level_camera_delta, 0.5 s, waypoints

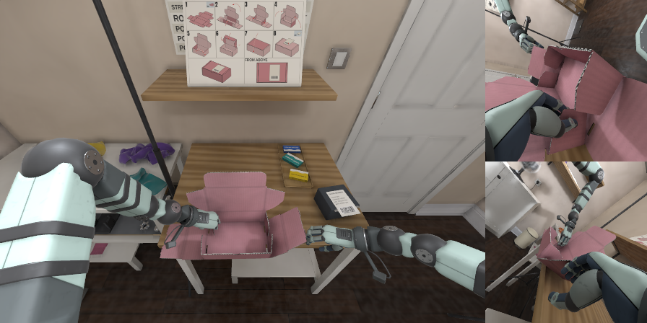R 232 593 259, -40 90 13, -86 -43 29, 36, tips 13 15 104, 17 64 105, 3 64 105, -10 65 102. L -115 632 345, 0 94 35, -100 0 1, 0, tips 14 -36 104, 17 -47 106, 2 -42 104, -10 -38 101. Base. Head 0 42. Camera 1455, 0 67 74, 100 0 0

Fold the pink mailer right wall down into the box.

R532533504502481506501t500500500i500499500m500500500r500500500 L500502500500500500501t497475486i499521490m501506497r500501500 B500500500
